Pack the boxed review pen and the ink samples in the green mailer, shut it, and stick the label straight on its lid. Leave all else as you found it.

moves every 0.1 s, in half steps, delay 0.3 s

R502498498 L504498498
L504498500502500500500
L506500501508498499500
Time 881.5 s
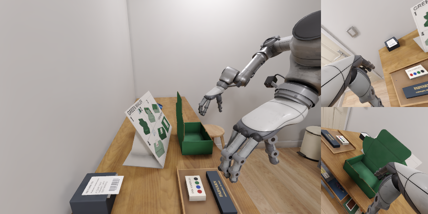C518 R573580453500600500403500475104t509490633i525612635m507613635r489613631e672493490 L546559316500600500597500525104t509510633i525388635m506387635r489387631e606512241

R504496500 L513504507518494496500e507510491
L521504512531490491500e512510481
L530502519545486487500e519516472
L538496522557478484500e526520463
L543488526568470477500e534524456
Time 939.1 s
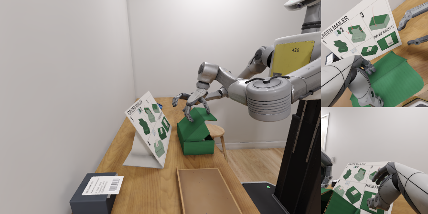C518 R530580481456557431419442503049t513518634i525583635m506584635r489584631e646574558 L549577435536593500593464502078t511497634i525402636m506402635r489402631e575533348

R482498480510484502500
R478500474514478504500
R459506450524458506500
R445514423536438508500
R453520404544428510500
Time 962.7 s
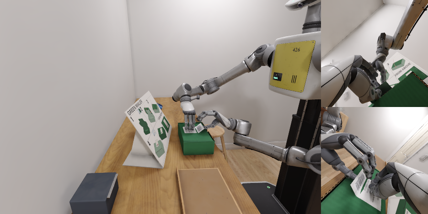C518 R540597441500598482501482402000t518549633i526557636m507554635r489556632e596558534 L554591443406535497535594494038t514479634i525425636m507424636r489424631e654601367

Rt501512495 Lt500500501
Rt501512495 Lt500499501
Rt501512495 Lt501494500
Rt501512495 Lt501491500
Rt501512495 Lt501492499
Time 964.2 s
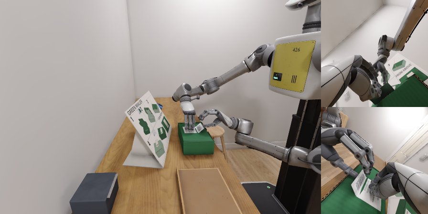C518 R540597441500598483501483402000t518549633i526557636m507554635r489556632e596558534 L557590443406534497535594494033t514474634i525425636m507424636r489424631e656601366

Rt501512495 L512500498
Rt501512495 L516498498
Rt501512495 L516498500
Rt501512495
Rt501512495
Rt501512495 L500500498
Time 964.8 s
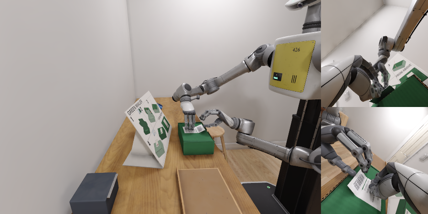C518 R540597441500598483501483402000t518549633i526557636m507554635r489556632e596558534 L559590442406534497535594494033t514474634i525425636m507424636r489424631e657601366

Rt501512495
Rt501512495
Rt501512495
R502508500t501512495 L512498496
R502506500t501512495 L526498496
R502496500t501512495 L536494478
R502482500t501512495 L537490452
R496474498t501513495 L527482426498500496500t500501500i500499500m500499500r500499500
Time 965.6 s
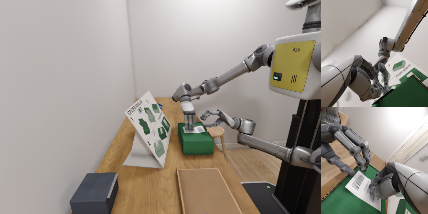C518 R540597441500598483501483402000t518549633i526557636m507554635r489556632e596558534 L560590442406534497535594494033t514474634i525425636m507424636r489424631e658601365

R488474498t501513495 L511476410496502490500t500499500i500500499m499500500r501500500
R482486498t501513495 L493472398494504482500t500501500i500498500m500499500r500498500
R478498498t501513495 L481470392492506474500t500499500i500500499m500500499r500501500
R482510498500498500500t501513495 L475468388490508470500t500502500i500498500m500498500r500498500e515472420
R492522500t501513494 L473466388490508470500t500501500i500501500m500499500r500501500e495464412
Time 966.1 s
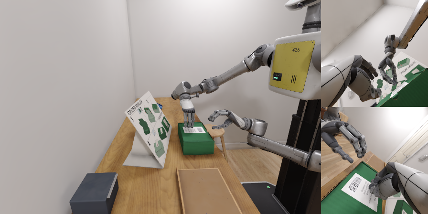C518 R538594441500599483501483401000t518548633i526556636m507554635r489556632e594556534 L567587429408538498538592492034t514475634i525424636m507424636r489423631e667599353

R500526500t500509497i498491497m500498499 L473466388490508470500t500503500i500498501m500498501r500497500e473452400
R502520500t500499500i499496499m499500500 L473466390488508470500i500498500m500499500e457436388
R502512500i499497499 L477474412490506476500i500498500m500499500r500498500e457438404
Rt501505497i498493497m500498499 L485484446494502484500e469456440
Rt502511495i497490496m500496498 L494492476
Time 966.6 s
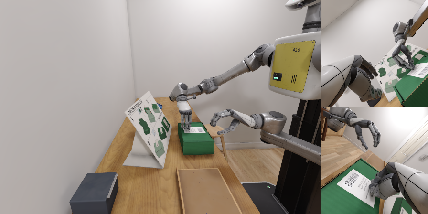C518 R535597441500598483502483402000t518548633i526556636m507554635r489556632e593557531 L561580400421561500560578481037t514476634i525423635m506423635r489423631e669590329

Rt502512495 L498498494498498498500
Ri497490496
hold
hold
Rt502512496i497489496
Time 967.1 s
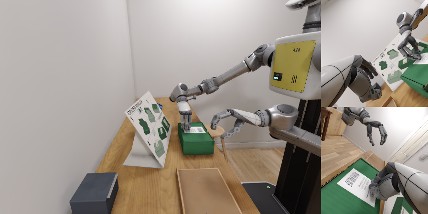C518 R535597441500598483502483402000t518549632i526557636m506554634r489556632e593557531 L558577387429571500568569475039t514477634i525421635m506422636r489421631e663580315

Rt501513496
Rt501513496
Rt501512495i498488495 L500500500
Rt501512495
Rt501512495
Rt501512495
Rt501512495
R502504500t501512495
R502494498t501512495
R506482498t501512495
R512472500t500509496i496490496
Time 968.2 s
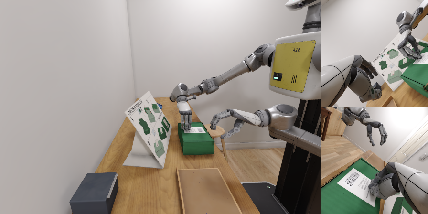C518 R535597441500599483502483402000t519550633i527557636m506554634r489556632e593557531 L557577387429570499568569475039t514477634i525421635m506422636r489421631e663581315

R536476502t501511496i496489496
R564488501500502500500t501512495
R578498501t501513495i497488495 L502498502
R574504501t501513495
R550512499t501513495
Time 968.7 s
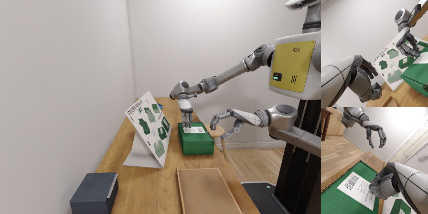C518 R538593441500599483502483401000t518549633i525557636m506554634r489556632e594556534 L557577387429571499569569475039t514477634i525421635m506422636r489421631e663581315

R522522500t500508497i498491497m500498499
R506524500t500499500i499496499m500500501
R502520500t500498500
R502512502i499497499
Rt501503498i499495498m500499499
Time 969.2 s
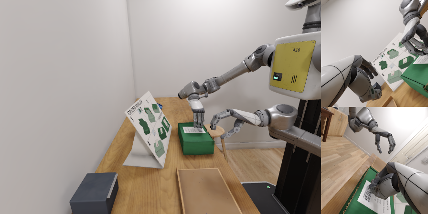C518 R552596441499599483501483401000t518549633i525557636m506554634r489556632e600559540 L557577387429571499569569475039t514477634i525421635m506422636r489421631e663581315

Rt502509496i498491496m500497498
Rt503513495i498489496m500496498
hold
Ri497490496
Rt501513496i496489496
Rt501513495i496489495
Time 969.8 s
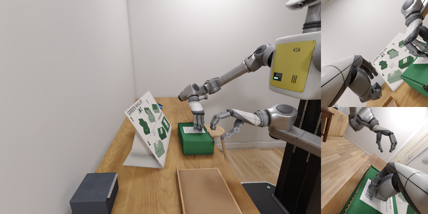C518 R552598441500599483501483401000t518548632i526556636m506553634r489556632e601560540 L557577387429571499569569475039t514477634i525421635m506422636r489421631e663581315

Rt501513495
R502498500t501512495
R502486500t501512495
R500462508t500510496i498490496m500498499
R496438522t500504499i499494498m500500499r500501500
R491432552t499494501i500501499m500505500r500504500
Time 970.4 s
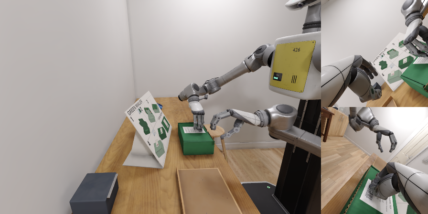C518 R552598441500599483501483401000t518549633i525557636m506553635r489556632e601560540 L557577387429571499569569475039t514477634i525421635m506422636r489421631e663581315

R481436586t498491502i500504500m500506501r500505500e512468546
R473442610t499493501i500502499m500505501
R471444620t499495501i500502500m500503501
R475452604t499497500i500502500m500503500r500503500
R483466576t499494500i500506500m500506500r500506500
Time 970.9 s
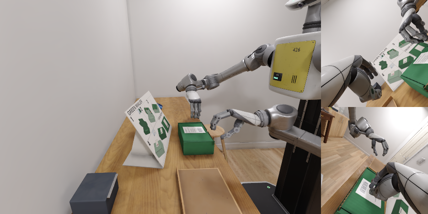C518 R549583454500599483501483401000t517543634i525560636m506558635r489560631e601553547 L557577387429571499568569475039t514477634i525421635m506422636r489421631e663580315

R490480544t499492500i500509500m500509500r500509500
Rt498490500i500511500m500511500r500510500
Rt498490500i500511500m500511500r500510500
Ri500507500r500507500
R502498500
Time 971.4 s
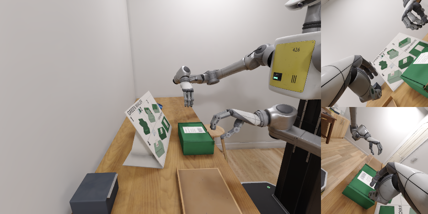C518 R543574474500598483501483402016t516535634i525567635m506567635r489568631e605545558 L557577387429571499569569475039t514477634i525421635m506422636r489421631e663580315

hold
hold
hold
hold
hold
